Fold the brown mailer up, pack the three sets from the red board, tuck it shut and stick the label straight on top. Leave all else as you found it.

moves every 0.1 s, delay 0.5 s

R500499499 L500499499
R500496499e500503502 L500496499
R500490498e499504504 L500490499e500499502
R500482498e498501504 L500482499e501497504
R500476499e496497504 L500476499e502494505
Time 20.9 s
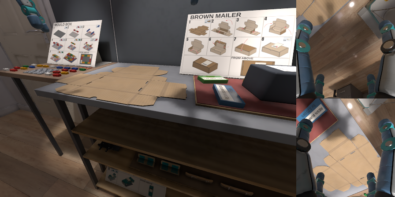C528 R521480310500600500402500519126t500427623i572500623m500572623r428500623e586439280 L434492312500600500598500481126t500573623i573500623m500427623r427500623e369452281 E511528

R500475499e496493503 L500475499e502490504
R500477499e496490502 L500477499e501488503
R500479499e497488501 L499479499e501487501
R499482499e497489501 L500481499e501488501
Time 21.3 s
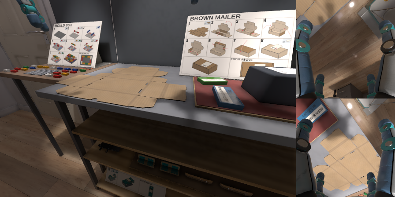C528 R521479310500600500402500519126t500427623i572500623m500572623r428500623e585443282 L434492312501600500598499481126t500573623i573500623m500427623r427500623e369454282 E511528

R500483499e497490501 L500482499e501489502
R500482500e498490501 L500482500e501488502
R500479499e497488501 L500480499e501487502
R500480499e497489501 L500479499e501487502
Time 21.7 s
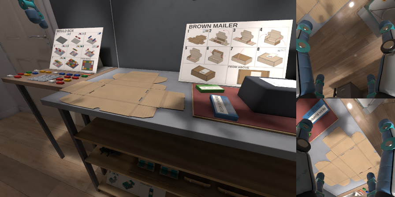C528 R521478310500600500402500519126t500427623i572500623m500572623r428500623e584447282 L434490312501600500598499481126t500573623i573500623m500427623r427500623e370457283 E511528

R500484499e497493502 L500483499e501489502
R500492499e498499502 L500491500e500495502
Re498502502
R500499500
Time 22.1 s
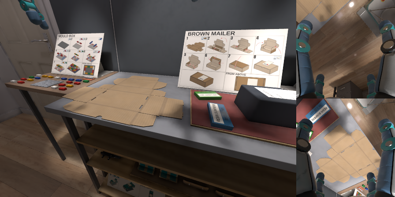C528 R521478311500600500402500519126t500427623i572500623m500572623r428500623e583451283 L434491312501600500598499481126t500573623i573500623m500427623r427500623e370461284 E511528

hold
hold
hold
L500499498
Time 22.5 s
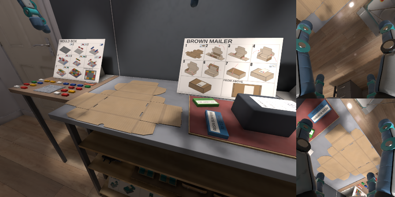C528 R521481311500600500402500519126t500427623i572500623m500572623r428500623e582456284 L434494312501600500598499481126t500573623i573500623m500427623r427500623e371464285 E511528

L502500497499501499500
L506501495497502497500
L510503494495503494500e500501500
L514505491493505492500e500501500
L517506488492505490500e500502500
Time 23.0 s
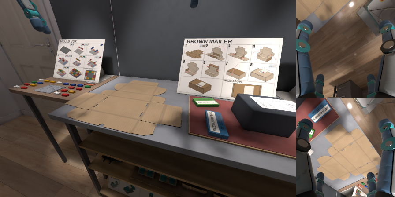C528 R521481311500600500402500519126t500427623i572500623m500572623r428500623e582456284 L434493312501600500598499481126t500573623i573500623m500427623r427500623e371464285 E511528

L521506486490506488500e500504501
L524506484488506486500e500504501
L527504482487505483500e500503500
L530501481485504480500e500505500
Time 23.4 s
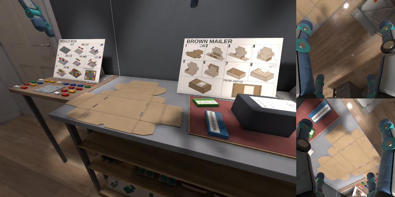C528 R521481311500600500402500519126t500427623i572500623m500572623r428500623e582456284 L438495309508599493597491477126t500573623i573500623m500427623r427500623e371464285 E511528

L532498481484502478500e500505500
L534494483483499477500e500505500
L535489487483496476500e499506499
L536486492483493475500e499507501
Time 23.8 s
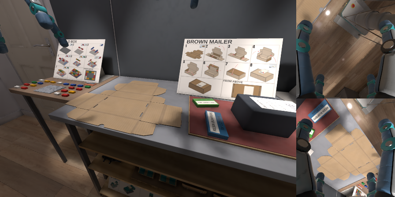C528 R521481311500600500402500519126t500427623i572500623m500572623r428500623e582456284 L449498303527593475590467473126t500573623i573500623m500427623r427500623e371466286 E511528

L535482499482489475500e499506501
L534479508481484476500e499506500
L533477518480479478500e500506501
L530477528479475481500e503506503
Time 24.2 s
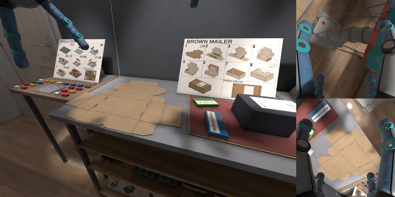C528 R521481311500600500402500519126t500427623i572500623m500572623r428500623e582456284 L462497296551574457576438483126t500573623i573500623m500427623r427500623e371468286 E511528

L527478537477472484500e504506504
L523479544474470487500e504506504
L518481549471469489500e505505505
L513484553469469491500e507504507
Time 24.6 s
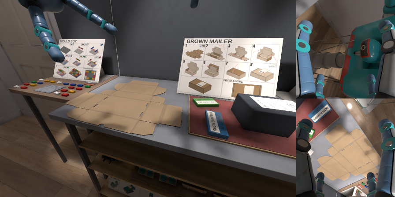C528 R521481311500600500402500519126t500427623i572500623m500572623r428500623e582456284 L478488297580538454549414515126t500573623i573500623m500427623r427500623e371470286 E511528

L509488554466470492500e508504508
L505491553463471493500
L501496548461472493500
L498502543459472493500
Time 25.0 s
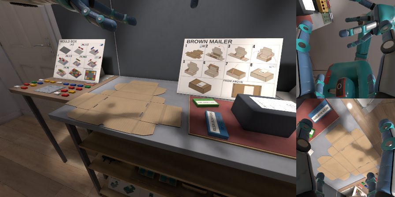C528 R521481311500600500402500519126t500427623i572500623m500572623r428500623e582456284 L490478318599503490509424565126t500573623i573500623m500427623r427500623e373473289 E511528

L495509538459473493500
L493515531459474494500
L492521522459475496500e513502510
L491525513461476498500
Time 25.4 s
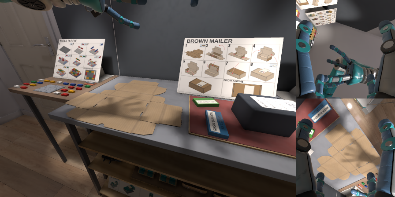C528 R521480311500600500402500519126t500427623i572500623m500572623r428500623e582456284 L493474342595500533469469590126t500573623i573500623m500427623r427500623e377473292 E511528

L490528505462478499500
L489529497463478500500
L489529489465479502500e512500508
L489527483467480504500e512500508
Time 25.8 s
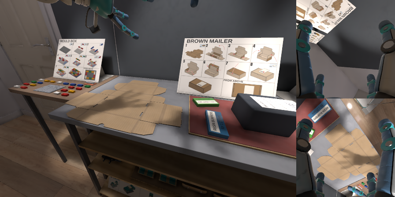C528 R521481311500600500402500519126t500427623i572500623m500572623r428500623e582456284 L490482357577522560436526572126t500573623i573500623m500427623r427500623e382473296 E511528

L487524478468481506500e511500507
L487520474471483507500e512499507
L487516471474485508500e510500506
L487512470476487510500e510499506
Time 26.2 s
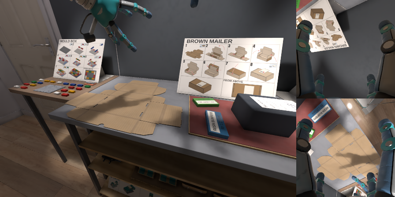C528 R521481311500600500402500519126t500427623i572500623m500572623r428500623e582456284 L485496356557556560420554525126t500573623i573500623m500427623r427500623e387473300 E511528

L487508471478488510500e509497505
L488505472481489510500e510496505
L488503473483491510500e510500505
L488500475485492510500e508499504
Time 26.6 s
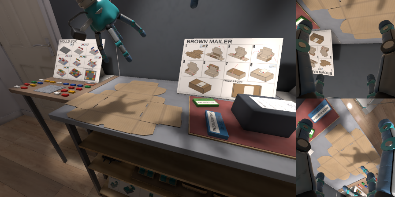C528 R521481311500600500402500519126t500427623i572500623m500572623r428500623e582456284 L479506345536584541414547480126t500573623i573500623m500427623r427500623e391473302 E511528

L489498479488494509500e506499503
L490497482491495508500e507500503
L491497484492496508500
L494496487494497506500
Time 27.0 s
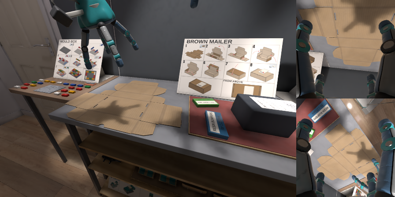C528 R521481311500600500402500519126t500427623i572500623m500572623r428500623e582456284 L473509333518597519414525455126t500573623i573500623m500427623r427500623e395472304 E511528

L496497491496498504500
L497498494497499503500
L498498497
hold
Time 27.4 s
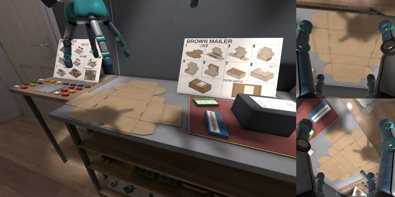C528 R521481311500600500402500519126t500427623i572500623m500572623r428500623e582456284 L468509324504600505416506446126t500573623i573500623m500427623r427500623e397472305 E511528

hold
hold
hold
L500498499
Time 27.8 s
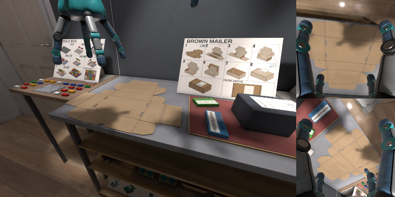C528 R521481311500600500402500519126t500427623i572500623m500572623r428500623e582456284 L467508322500600500417500444126t500573623i573500623m500427623r427500623e398471306 E511528

L500497498
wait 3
Rt500497499i503500499m500503499r497500499
Rt500488494i513500494m500513494r487500494
Rt500477485i524500485m500524485r476500485
Rt500474480i527500479m500527479r473500479
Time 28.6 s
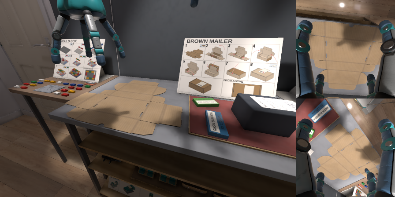C528 R521481311500600500402500519126t500427623i572500623m500572623r428500623e582456284 L467508322500600500417500444126t500573623i573500623m500427623r427500623e398471306 E511528

Rt500480482i520500481m500520481r480500481
hold
hold
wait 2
Lt500503499i503500499m500497499r497500499
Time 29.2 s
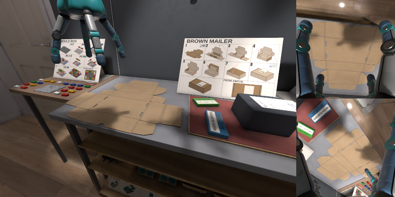C528 R521481311500600500402500519126t500402606i597500607m500597607r403500607e582456284 L467508322500600500417500444126t500573623i573500623m500427623r427500623e398471306 E511528

Lt500512494i512500494m500488494r488500494
Lt500523485i523500485m500477485r477500485
Lt500526479i527500479m500473479r473500479
Lt500520482i521500481m500479481r479500481
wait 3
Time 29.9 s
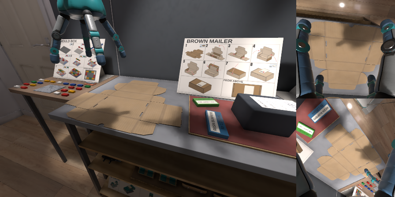C528 R521481311500600500402500519126t500395599i602500603m500602603r398500603e582456284 L467508322500600500417500444126t500581620i580500620m500420620r420500620e398471306 E511528

R501500498500501500500t500500501i503500497m500503497r497500497 L499500499t500500499i503500497m500497497r497500497
R506508497500507500500t500507507i495500505m500495505r505500505e510500498 L499506499t500493507i495500505m500505505r505500505e497500499
R512518497500514500500t500512509i490500508m500490508r510500508e519500495 L499512499t500489509i490500508m500510508r510500508e495498497
R515523497500517500500t500512508i488500509m500488509r512500509e522500494 L500508499t500493505i488500509m500512509r512500509e498497499
R515523496500518500500t500510507i488500508m500488508r512500508e522499493 Li488500508m500512508r512500508
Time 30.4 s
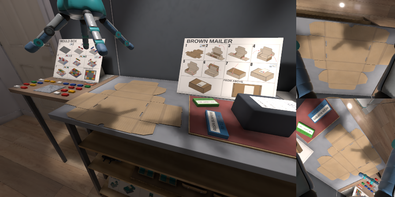C528 R521481311500600500402500519126t500395599i602500603m500602603r398500603e582456284 L467508322500600500417500444126t500604600i602500603m500398603r398500603e398471306 E511528

R515522496500518500500t500508506i488500508m500488508r512500508e520499493 L500499499i488500508m500512508r512500508
R515522496500517500500t500510508i488500508m500488508r512500508e520498492 Lt500502496i488500508m500512508r512500508
R515523496500517500500t500511508i488500508m500488508r512500508e518503493 Lt500495503i488500508m500512508r512500508
R515522496500517500500t500511507i488500506m500488506r512500506 Lt500493505i488500506m500512506r512500506
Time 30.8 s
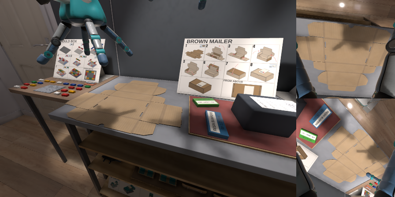C528 R525488310500600500406500535126t500407609i593500610m500593610r407500610e589456282 L467512322500600500417500444126t500589614i593500610m500407610r407500610e397470305 E511528

R515523496500518500500t500511505i488500504m500488504r512500504 Lt500487509i488500504m500512504r512500504
R515522496500518500500t500509503i489500502m500489502r511500502 Lt500486509i488500502m500512502r511500502
R515523496500517500500t500507501 Lt500487508i491500501m500509501
R514521497500516500500t500505500i495500500m500495500r505500500 Lt500489504i495500500m500505500r505500500
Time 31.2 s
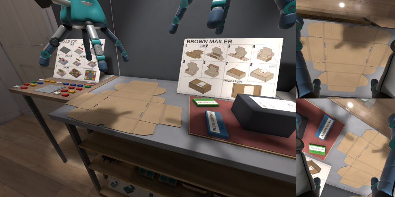C528 R532498309500600500419500558126t500419618i580500619m500580619r420500619e597456279 L467512322500600500417500444126t500591611i580500619m500420619r420500619e397470305 E511528

R509512498500510500500t500505500i495500500m500495500r505500500 Lt500489502i496500500m500504500r505500500
R503503498t500503501i496500501m500496501r504500501 Lt500490500r504500500
Rt500510503i481500502m500481502r519500502 Lt500495501i495500501m500504501r505500501
Rt500503500i499500500m500499500r501500500 Lt500490502i480500501m500520501r520500501
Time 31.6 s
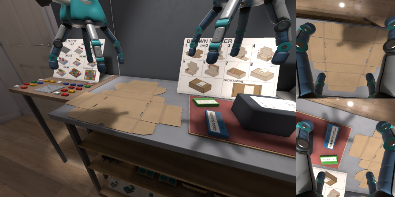C528 R537507308500600500434500575123t500430623i567500623m500567623r433500623e602460277 L467512322500600500417500444126t500577621i566500623m500434623r433500623e397470305 E511528

Rt500501499 Lt500498500i500500499m500500499r500500499
Rt500504500i494500500m500494500r506500500 Lt500492500i490500500m500510500r510500500
R499498499t500500499i503500499m500503499r497500499 Lt500502498i509500499m500491499r491500499
R499497499i504500499
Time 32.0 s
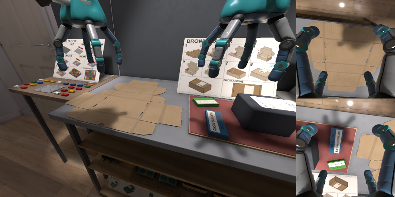C528 R540512307500600500444500583107t500438625i558500624m500558624r442500624e606463275 L467512322500600500417500444111t500563624i561500624m500439624r439500623e397470305 E511528

hold
R500498499 Li504500499
hold
Rm500501500r499500500
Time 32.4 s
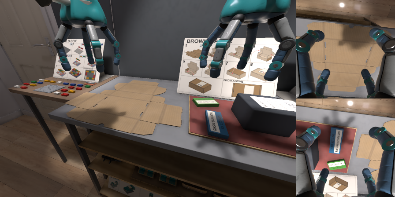C528 R540512307500600500444500583098t500442624i554500624m500554624r446500624e606463275 L467512322500600500417500444096t500557624i552500624m500448624r448500624e397470305 E511528

B497500500
B491500500
B488500500
B492500500
B497500502
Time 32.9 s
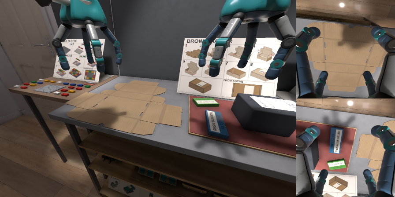C528 R540511307500600500444500583106t500440623i560500623m500560623r440500623e606463275 L467512322500600500417500444107t500560623i560500623m500440623r440500623e397470305 E511528

B500500508
B500500516
B500500524
B500501530
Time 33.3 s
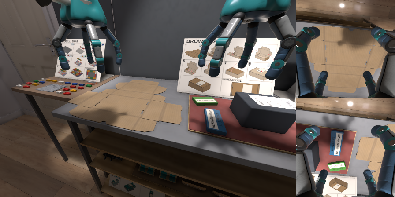C528 R540511307500600500444500583107t500440623i560500623m500560623r440500623e606463276 L467511322500600500417500444107t500560623i560500623m500440623r440500623e397470306 E511528

R499499500 L499499500 B500502537
B500503544
L499499499 B500505549
B500506553
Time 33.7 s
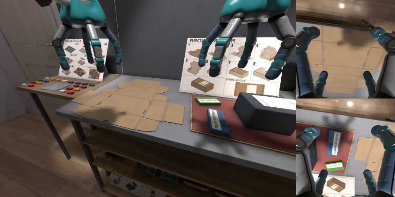C528 R540511307500600500444500583107t500440623i560500623m500560623r440500623e606463275 L467512322500600500417500444107t500560623i560500623m500440623r440500623e397470305 E511528

B500508558
R499499500 B500510563
L499499500 B501512568
B501515572
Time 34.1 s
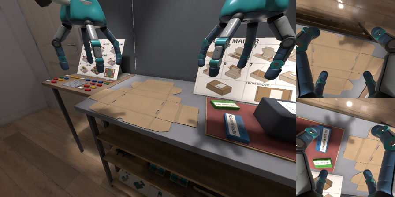C528 R540511307500600500444500583107t500440623i560500623m500560623r440500623e606463276 L466512322500600500417500444107t500560623i560500623m500440623r440500623e397470305 E511528

B502517575
L500498499 B503519578
R499499500 B504522578
B504525575
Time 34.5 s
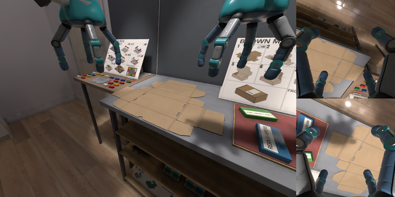C528 R540511307500600500444500583107t500440623i560500623m500560623r440500623e606463276 L466512322500600500417500444107t500560623i560500623m500440623r440500623e397470305 E511528

B504528571
L500499500 B503531568
B502534569
B502536571
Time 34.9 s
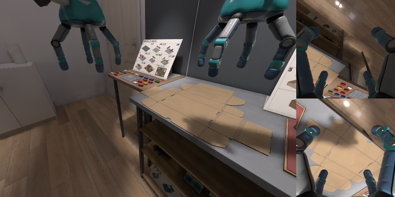C528 R540511307500600500444500583107t500440623i560500623m500560623r440500623e606463276 L466512321500600500417500444107t500560623i560500623m500440623r440500623e396470305 E511528

B502539570
B503543562
R500499500 B502545556
B501548552
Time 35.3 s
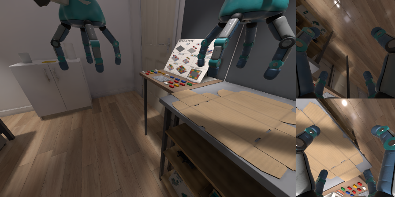C528 R540511307500600500444500583107t500440623i560500623m500560623r440500623e605463276 L466512322500600500417500444107t500560623i560500623m500440623r440500623e396470305 E511528

B500551548
B500554545
B500556540
B500558535
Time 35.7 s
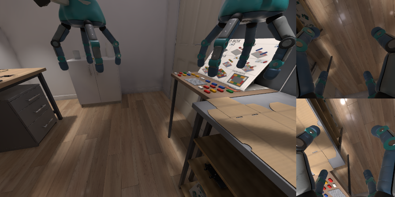C528 R540511307500600500444500583107t500440623i560500623m500560623r440500623e607463272 L466512322500600500417500444107t500560623i560500623m500440623r440500623e399470308 E511528

B499561529
B498563523
B498565517
B497566511
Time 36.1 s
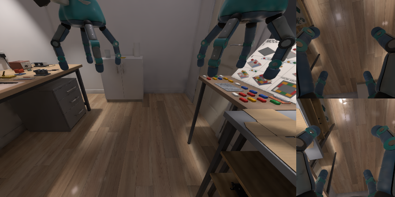C528 R540511307500600500444500583107t500440623i560500623m500560623r440500623e605463276 L466512322500600500417500444107t500560623i560500623m500440623r440500623e396470305 E511528

B497568504
B496568507
B496568511
B497568514
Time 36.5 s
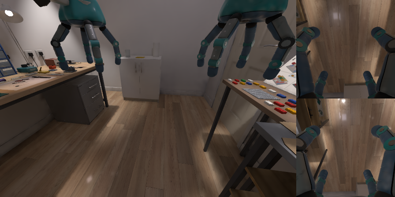C528 R540511307500600500444500583107t500440623i560500623m500560623r440500623e605463276 L466512322500600500417500444107t500560623i560500623m500440623r440500623e396470305 E511528

B504567516
R499499500 B518569502
B534568482
L504500504 B544567477
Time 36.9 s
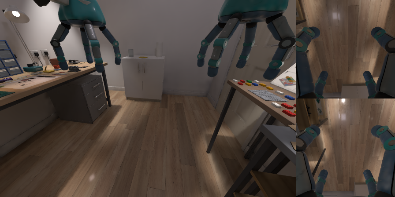C528 R540511307500600500444500583107t500440623i560500623m500560623r440500623e605463276 L466512321500600500417500444107t500560623i560500623m500440623r440500623e396470305 E511528

B552565477
R499498498 B559564476
B562563476
L501500501 B561562476
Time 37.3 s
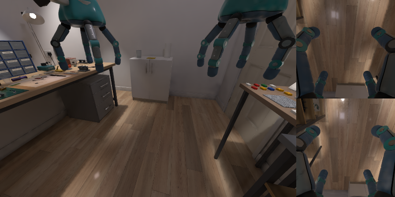C528 R540511307500600500444500583107t500440623i560500623m500560623r440500623e606463276 L466512322500600500417500444107t500560623i560500623m500440623r440500623e397470306 E511528

B557561475
B548561475
B537560475
B524560475
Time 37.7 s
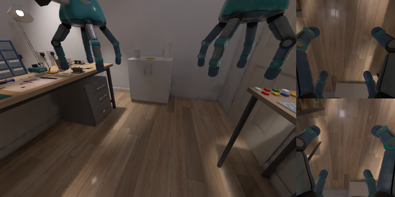C528 R540511307500600500444500583107t500440623i560500623m500560623r440500623e606463275 L466512322500600500417500444107t500560623i560500623m500440623r440500623e397470305 E511528

B511560474
B505560470
B501559478
B500557489
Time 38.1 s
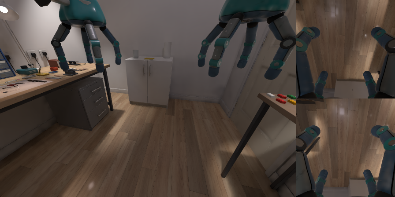C528 R540511307500600500444500583107t500440623i560500623m500560623r440500623e606463275 L466512322500600500417500444107t500560623i560500623m500440623r440500623e396470305 E511528

B500556487
B500555478
B500556460
L502498498 B499554454
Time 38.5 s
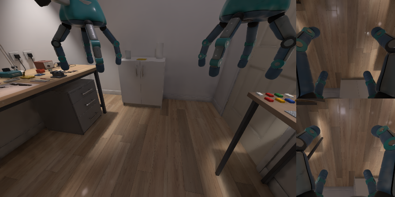C528 R540511307500600500444500583107t500440623i560500623m500560623r440500623e605463276 L466512322500600500417500444107t500560623i560500623m500440623r440500623e396470305 E511528

R501499500500501500500 B498552456
B497550450
L500499500 B496549442
R502499499 L502499500500501500500 B494546440
